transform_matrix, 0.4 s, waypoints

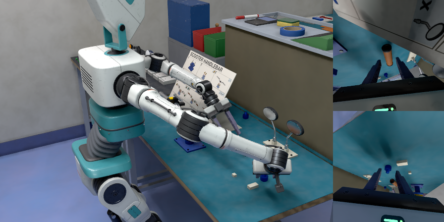R 458 -504 56, 36 62 -70, -86 50 0, 52. L 521 -182 62, 20 -65 -74, 97 0 26, 55. Base. Camera -406 -1523 930, 37 83 -41, 90 -43 -5
right matrix: -0.352 -0.865 0.358 0.458 -0.607 0.502 0.616 -0.504 -0.712 0.000 -0.702 0.056; gripper: 0.052
left matrix: 0.169 0.966 0.195 0.521 0.763 -0.003 -0.646 -0.182 -0.623 0.258 -0.738 0.062; gripper: 0.055
base: 0.000 0.000 0.000

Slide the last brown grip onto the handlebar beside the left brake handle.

right matrix: -0.352 -0.865 0.357 0.458 -0.607 0.502 0.616 -0.503 -0.712 0.000 -0.702 0.056
left matrix: 0.171 0.966 0.195 0.532 0.765 -0.005 -0.644 -0.213 -0.621 0.260 -0.739 0.022
